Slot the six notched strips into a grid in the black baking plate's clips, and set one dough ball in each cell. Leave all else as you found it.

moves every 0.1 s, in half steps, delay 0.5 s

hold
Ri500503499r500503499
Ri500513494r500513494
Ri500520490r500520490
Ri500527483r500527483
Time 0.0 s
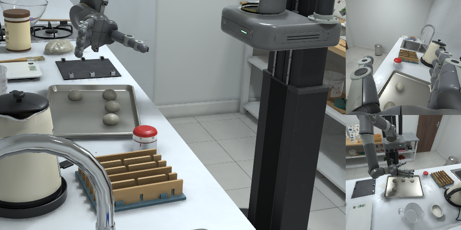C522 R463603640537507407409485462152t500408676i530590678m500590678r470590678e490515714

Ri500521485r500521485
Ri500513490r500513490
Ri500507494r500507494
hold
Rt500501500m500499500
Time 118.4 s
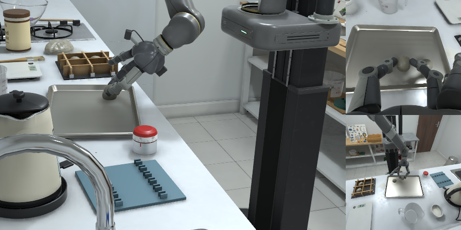C522 R463635651426567501497496600030t500473676i530625657m500526679r470625657e492509703

R458498598504518501500e518492547
R458500598503518500500e518494544
R458500598502518501500e518496541
R459500596503516503500e518498538
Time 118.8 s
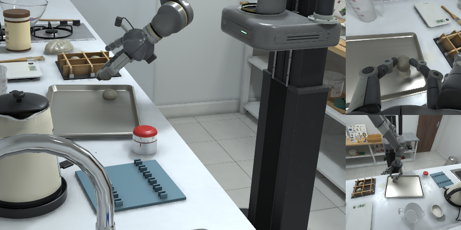C522 R455632672426567511510495599029t500473676i530625657m500526679r470625657e499502715

R459500596503516503500e516500537
R459498596503518503500e514502533
R459500599504518501500e511502530
R459502596502518501500e508506528
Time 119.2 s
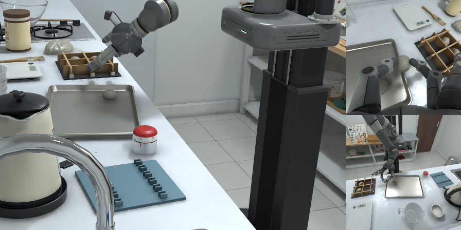C522 R446632694428566523524493597029t500473676i530625657m500525679r470625657e503500725

R463510589502516501500e501514527
R469518575503514503500e492524525
R480526546502508501500e486530517
R492530519e486528514
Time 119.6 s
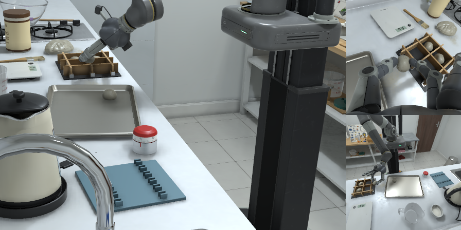C522 R437632716431564533536491593028t500473676i530625657m500525679r470625657e507500733

R499520504
hold
hold
hold
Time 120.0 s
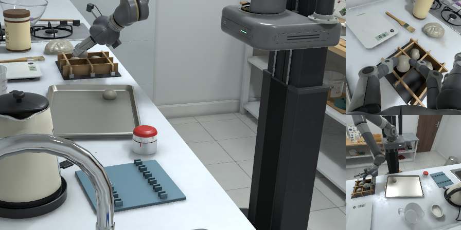C522 R429635734434563542546490588028t500474676i530625657m500525679r470625657e507503739

hold
R500510497
R501518496
R500518497
R501514498
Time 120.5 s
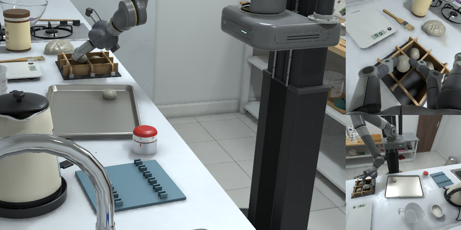C522 R429638736435563542547490588028t500474676i530625657m500525679r470625657e505507741

hold
R500502500
hold
hold
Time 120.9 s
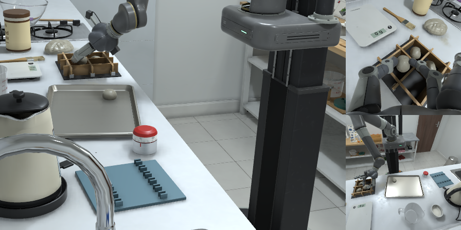C522 R429641735435563542547490588028t500474676i530625657m500525678r470625657e504509741

R500496500t500496500m500503500
R500490500t500486500m500513500
R502482501t500483499m500517499
R503476497t500489499m500510499
R507464488t500496500m500503500
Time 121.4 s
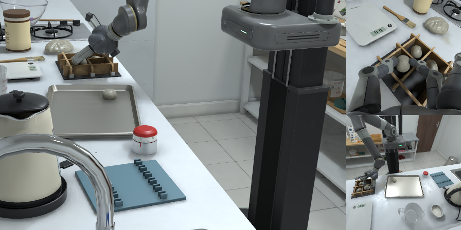C522 R429642735435563542547490588028t500474676i530625657m500525678r470625657e503511742

R514456470m500499500e521460478
R530468442498502499500t500501500e509470471
R544486419497502497500t500501500e493482458
R547496409497502497500e484490450
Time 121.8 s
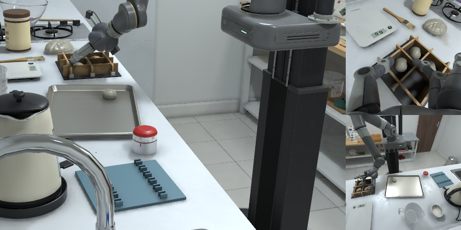C522 R429639735435563542547490588053t500461676i530625657m500538678r470625657e504509741

R548502408496502499500e478498448
R550502406e476500444
R548502408498500499500e477502440
R548502405497500497500e479504438
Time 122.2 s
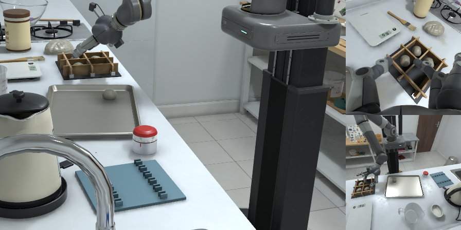C522 R434632726435564541547491588055t500459676i530625657m500538678r470625657e507502737

R550502406496502499500e481504435
R548502408496502499500e482506431
R549506410497502497500e484508429
R544514417497500497500e480516431
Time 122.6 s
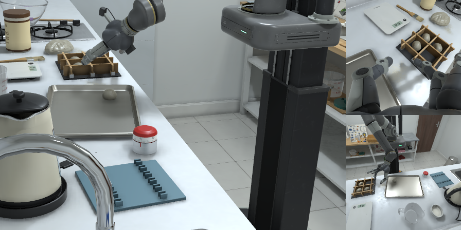C522 R445632705436565540548493588055t500460676i530625657m500538678r470625657e503500725

R538524430497500497500e479526438
R523530457e478532458
R510532482
R503520497
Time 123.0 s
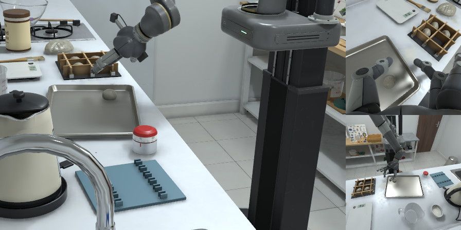C522 R455632685437567538548496587055t500460676i530625657m500538678r470625657e499501711

R500506500
hold
hold
hold
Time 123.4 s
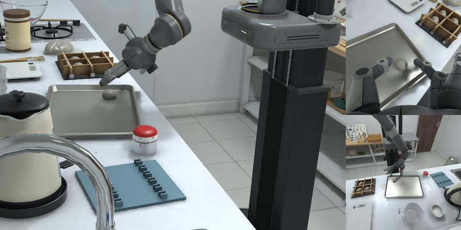C522 R462638672438568538549496587055t500460676i530625657m500538678r470625657e494506698

R497506500500506500500
R494512501500514500500
R493518499500520500500
R493522499502522501500
R494524501502518501500e484530482
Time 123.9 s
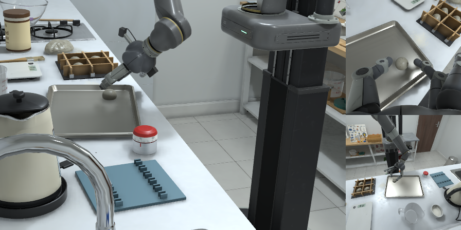C522 R462640671438569538549496587055t500460676i530625657m500538678r470625657e493508697

R494524501500510500500
R497522500
R500520500
R501514498500500500500
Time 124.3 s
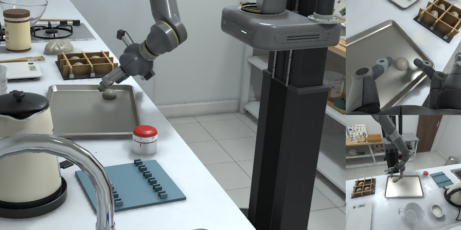C522 R461642672441569543556496583055t500460676i530625657m500538678r470625657e492511694

hold
hold
hold
Rt500505501m500497501
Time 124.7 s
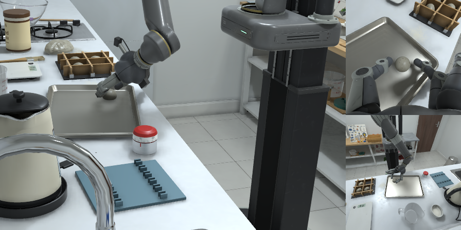C522 R460647672445568548564496577055t500460676i530625657m500538678r470625657e489517691

Rt500504501m500498501
Rt500505501m500498501
Rt500506500m500497500
Rt500506500m500496500
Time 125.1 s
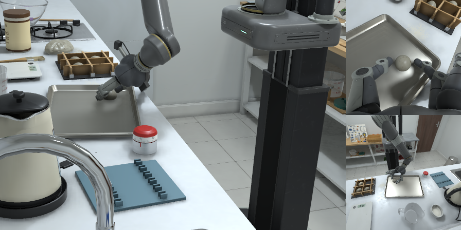C522 R460649672445568549564496577055t500460676i530625657m500538678r470625657e488518690

Rt500506500m500496500
Rt500506500m500496500
Rt500506499m500496500
Rt500505499m500496500
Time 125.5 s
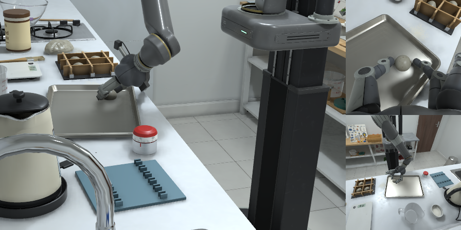C522 R460649672445568548564496577048t500464677i530625657m500536679r470625657e488518690

Rm500496499
Rm500495499
hold
R502498501
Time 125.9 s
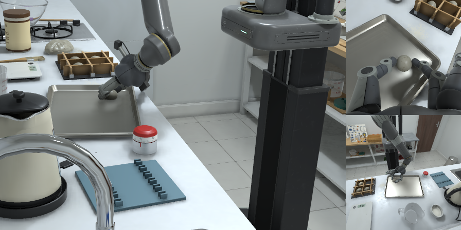C522 R460649672445568548564496577038t500471677i530625657m500532679r470625657e488518690

R500484500m500496500
R499464502
R499440507m500496500e526448525
R497424516m500495499e536436538
R489438551500496500500m500495499e537440559
R482460584502490501500m500495499e534454581
R478482601502488501500e528470591
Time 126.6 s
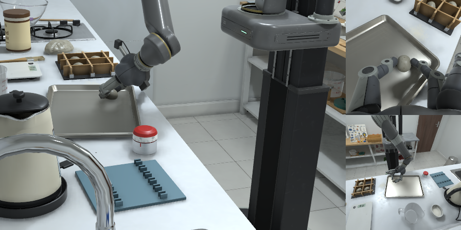C522 R460648672445568548564496577033t500473676i530625657m500529679r470625657e489517690

R478494604502486501500e527480590
R478500604502486501500e529484590
R480500606500488503500e535488589
R480500606499488502500e541488589
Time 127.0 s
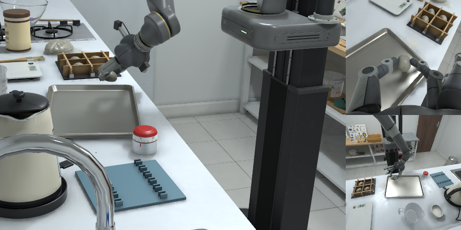C522 R459634677444568548563497578030t500473676i530625657m500527679r470625657e496504699

R478500604500488500500e546490585
R478500604502488501500e549490582
R480502603500488503500
R480510596500488503500
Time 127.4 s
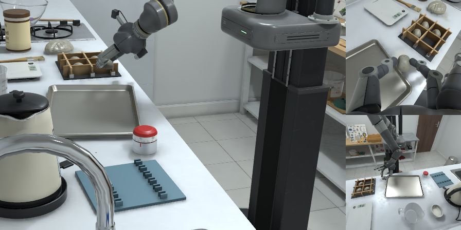C522 R454632699439567542554496584029t500473676i530625657m500525679r470625657e502499718

R483520582499488502500
R489528551
R496530520
R497520503502500501500
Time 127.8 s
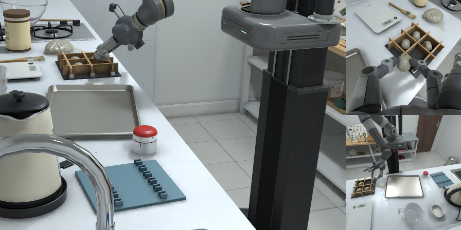C522 R449632723435567537547496588029t500473676i530625657m500525679r470625657e512497737

hold
hold
hold
hold
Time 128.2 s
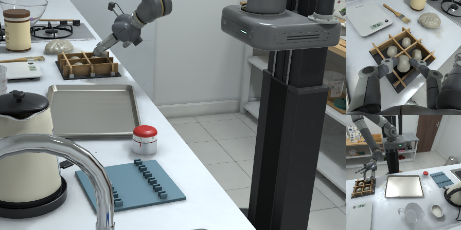C522 R446636740432566532540497592028t500473676i530625657m500525679r470625657e518500749

R502508501
R502518501e493520515
R502520501
R502514501
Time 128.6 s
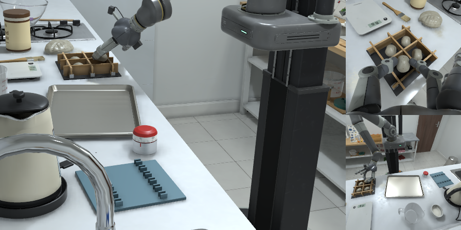C522 R446638740432566532540496592028t500473676i530625657m500525679r470625657e517502751

R500506500
hold
hold
R500496500t500497500m500503499
